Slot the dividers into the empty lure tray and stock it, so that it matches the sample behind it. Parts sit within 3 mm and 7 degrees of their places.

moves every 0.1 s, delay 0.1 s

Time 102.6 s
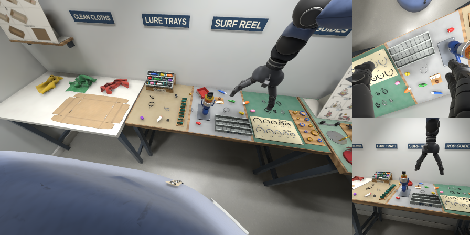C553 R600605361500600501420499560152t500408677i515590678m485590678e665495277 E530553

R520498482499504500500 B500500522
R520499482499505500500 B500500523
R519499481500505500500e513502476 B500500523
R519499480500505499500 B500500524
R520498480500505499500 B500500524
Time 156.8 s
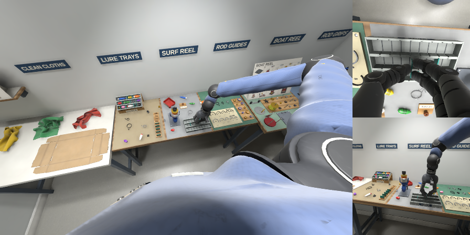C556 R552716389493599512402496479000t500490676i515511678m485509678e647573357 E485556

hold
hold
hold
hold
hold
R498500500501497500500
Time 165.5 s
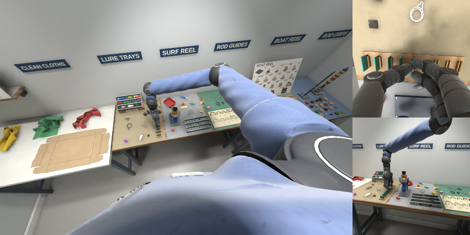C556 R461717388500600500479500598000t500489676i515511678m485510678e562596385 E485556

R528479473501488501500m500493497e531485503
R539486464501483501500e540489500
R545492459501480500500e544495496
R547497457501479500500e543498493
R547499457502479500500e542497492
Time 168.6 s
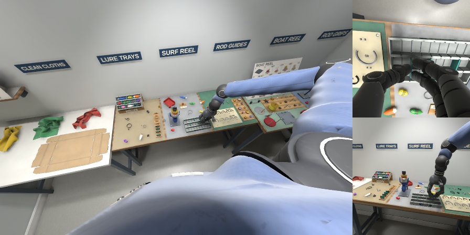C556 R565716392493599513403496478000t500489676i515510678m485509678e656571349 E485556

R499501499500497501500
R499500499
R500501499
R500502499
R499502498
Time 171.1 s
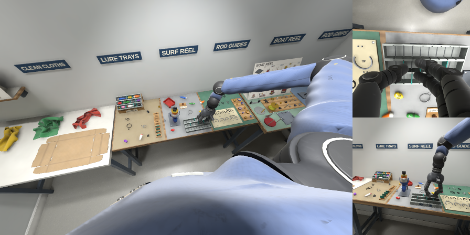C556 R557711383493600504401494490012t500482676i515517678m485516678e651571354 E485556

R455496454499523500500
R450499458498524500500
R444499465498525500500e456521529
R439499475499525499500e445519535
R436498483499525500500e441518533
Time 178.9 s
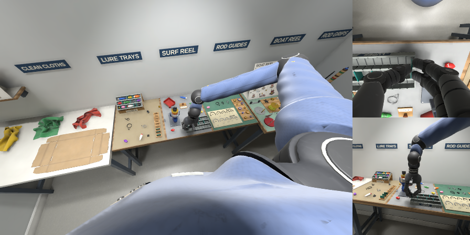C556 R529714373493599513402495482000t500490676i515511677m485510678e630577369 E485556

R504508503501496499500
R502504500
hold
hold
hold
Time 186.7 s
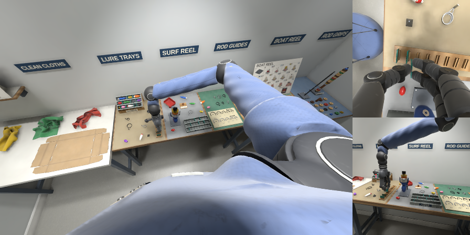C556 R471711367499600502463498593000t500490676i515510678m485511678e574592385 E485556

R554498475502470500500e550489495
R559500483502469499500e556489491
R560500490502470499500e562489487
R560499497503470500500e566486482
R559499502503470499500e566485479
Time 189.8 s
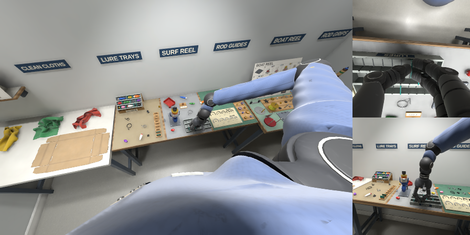C556 R543719376491599512403494478000t500490676i515510678m485510678e642577361 E485556

R498498500498500499500
hold
hold
R500499499t500506498i500495498m500494498
R499500499t500502499i500498499m500498499
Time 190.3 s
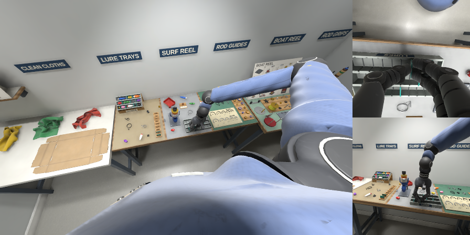C556 R543719376493599509403495478000t500490676i515510678m485510678e641577361 E485556

Rt500499500i500501500m500501500
Rt500498500i500502500m500502500
Rt500497500i500503500m500503500
R499496499t500496500i500504500m500504500
R497487498t500495500i500504500m500504500e501492501
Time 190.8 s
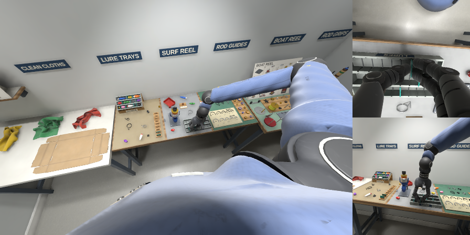C556 R543719376493599509403495478003t500487676i515513678m485513678e641577361 E485556

R492479495500502500500t500496500
R479479488499511501500t500497500i500502500m500502500
R465484480499521501500
R457491476499526500500e463512523
R452495474498528500500e454515526
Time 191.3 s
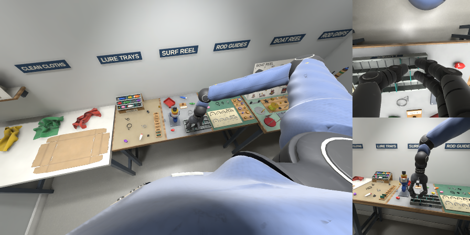C556 R531711370493599509400493500012t500482676i515517678m485516678e631578369 E485556

R449497476498530500500e449517526
R447498478497531501500e444518523
R445499485497532501500e441517521
R442499492497532500500e438515520
R440498500497532500500
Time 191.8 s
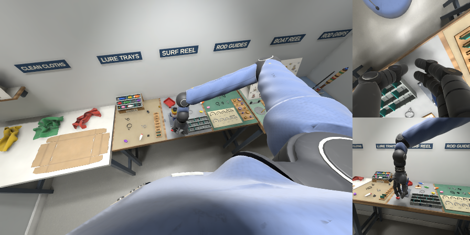C556 R504711360496600507417493555012t500482676i515517678m485517678e599587381 E485556

R439498507497533500500
R445499512497531500500
R449500514497529500500e454510505
R456502513498525500500e461508503
R464504511498521500500e469509500
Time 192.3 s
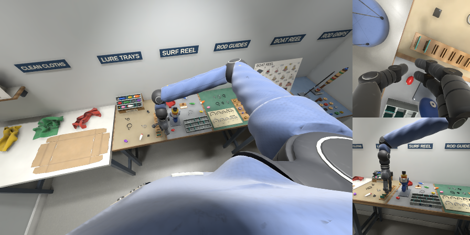C556 R474711365500600502460498592012t500482676i515517678m485517678e571593386 E485556

R474507507499515500500
R484510504500510500500
R492509501500505500500
R496504500
R498501500
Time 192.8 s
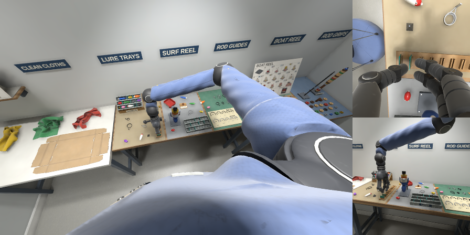C556 R464716369501600499480501598012t500482676i515517678m485517678e563597385 E485556

hold
hold
R500505498
R500511497500501500500
R500512497
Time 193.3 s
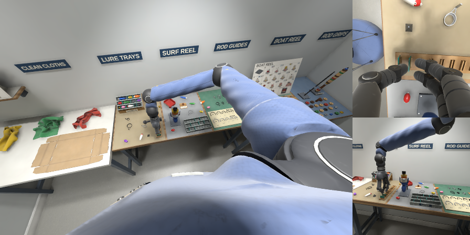C556 R464718369501600500480500598012t500482676i515517678m485517678e563599384 E485556

R499511497
R499509498
R500507499
hold
hold
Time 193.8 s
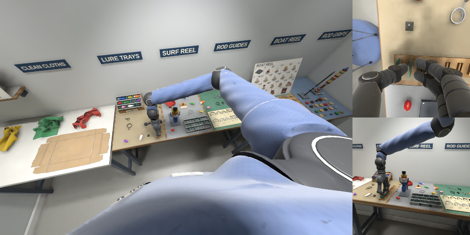C556 R464724368500600500481500598012t500482676i515517678m485517678e563602383 E485556

hold
hold
hold
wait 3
R499499498t500502500i500498500m500497500
R500499497t500504500i500496500m500495500
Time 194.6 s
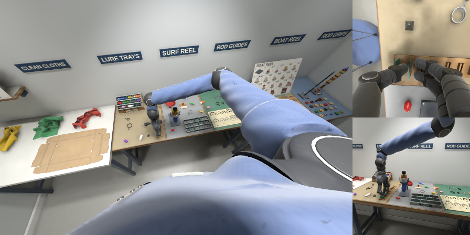C556 R464724368500600500481500598012t500482676i515517678m485517678e563602383 E485556

R500499496i500496500m500495500
R500499497t500504500i500496500m500495500
Rt500504500i500495500m500495500
R500497498t500504500m500499499
R500489498t500504500i500495500m500500499e502493503
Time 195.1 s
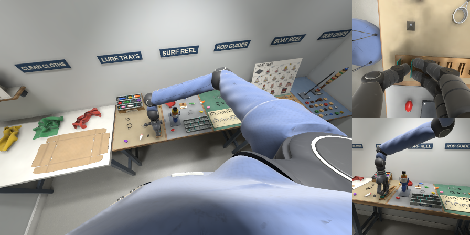C556 R464724367500600500481500598001t500488676i515511678m485511679e563602383 E485556

R502481498500499500500t500501499i500498499m500496498e504488505
R511474497501495500500t500504498i500496498m500492498e514485505
R524474494501490500500t500508496i500494497m500489497e526481505
R541479490501482501500i500494497m500492497
R555487487502475501500t500509496i500493497
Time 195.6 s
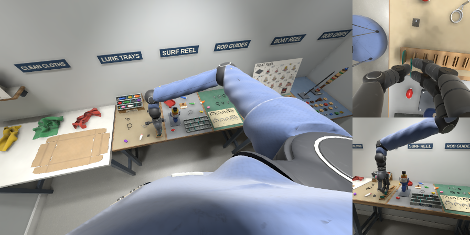C556 R472713366499600501470499595000t500489676i515510678m485509678e575593385 E485556

R563494486502472500500m500494498
R563498487502471500500e562486489
R563499491502471500500
R564499496503471499500
R565500502503470499500e571484474
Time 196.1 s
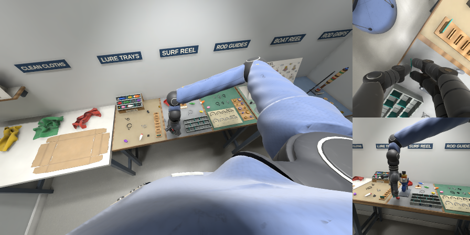C556 R506710360497600505425494566000t500489676i515510678m485509678e609586378 E485556

R563500509503470499500e571481470
R561499517503471499500e567479467
R558499523503472499500e561479465
R556499526503472498500e555480465
R553500525503473498500e548482466
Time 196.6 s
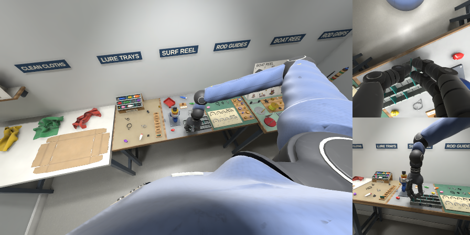C556 R539711369495599509402493517000t500489676i515510678m485509678e642575361 E485556

R545502522504477499500e539486469
R537504518503481499500
R526507512502486499500
R515510507502491499500
R507508503
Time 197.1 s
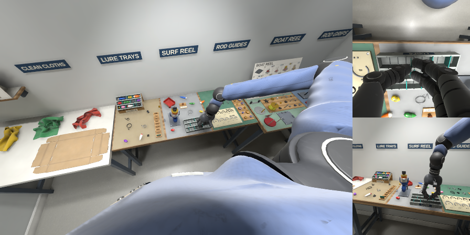C556 R559714379493599511402495481000t500489676i515510678m485509678e655571350 E485556

R502504501501499500500
hold
hold
hold
hold
hold
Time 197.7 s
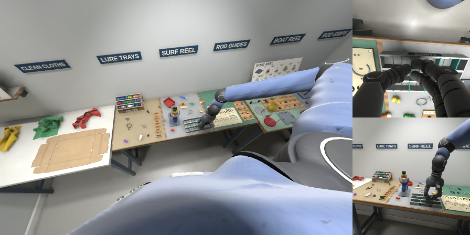C556 R561716380493599512402496479000t500489676i515510678m485509678e656572349 E485556

R499500500497499500500
R498501501495497500500
hold
R499500500
R500501499
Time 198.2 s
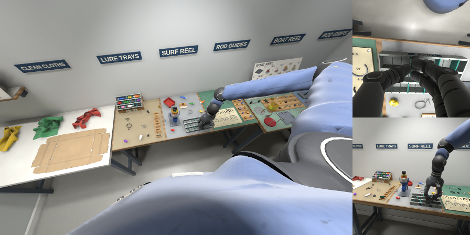C556 R561717381493599508403495476000t500489676i515510678m485509678e655572351 E485556

R499502498
R499502497
R500502497
R500502498498500499500
R499502500496500499500
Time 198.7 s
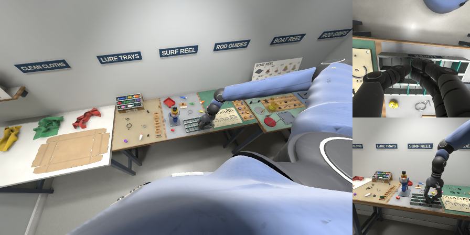C556 R561718380493600507403495476000t500489676i515510678m485509678e654573352 E485556

R498502502494500499500
R499500502493500498500
hold
hold
R500498498499500500500
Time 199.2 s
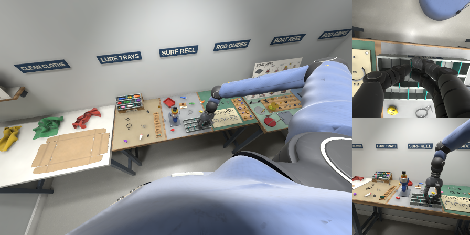C556 R560719381495600499403495477000t500489676i515510678m485509678e650573355 E485556

hold
hold
R500496499
R500492499501500500500e502495499
R499490498506500501500
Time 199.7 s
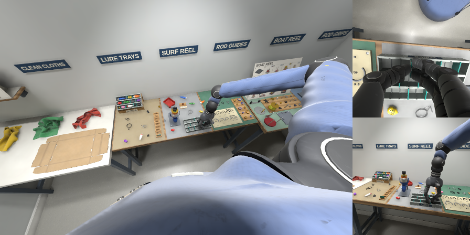C556 R561718381494600498403494477000t500489676i515510678m485509678e650572355 E485556

R499490497510500502500
hold
hold
R499498500501500500500
hold
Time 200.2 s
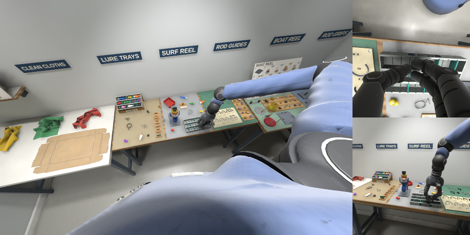C556 R560716381493599507403495477000t500489676i515510678m485509678e654571351 E485556

hold
R500501498501500502500
R500503498503500504500
R500503498
R500502498
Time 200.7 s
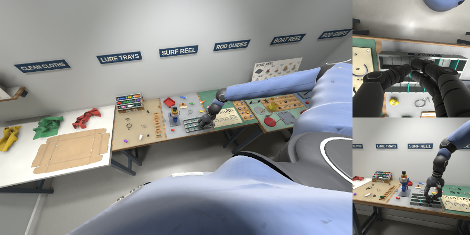C556 R561717381489599510403492476000t500489676i515510678m485509678e657572348 E485556

R500502498
R500502497
R500501498499500500500
R499501500497500500500
R499501501494500499500
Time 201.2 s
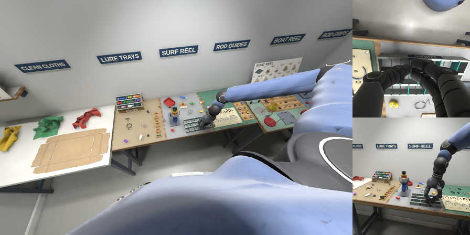C556 R561719380489599508403491476000t500489676i515510678m485509678e656572349 E485556

R499500502493500498500
R498499501495500498500
hold
hold
R500499498t500506498i500495498m500494498
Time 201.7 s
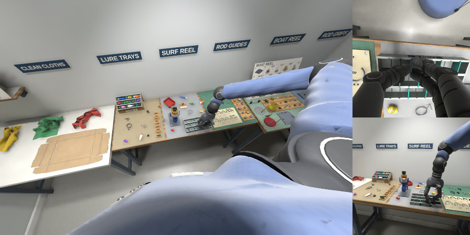C556 R561719381491600501403492477000t500489676i515510678m485509679e653572352 E485556

R500500499t500502499i500498499m500498499
Rt500499500i500501500m500501500
R499499499t500498500i500502500m500502500
Rt500497500i500503500m500503500
R499497498t500496500i500504500m500504500
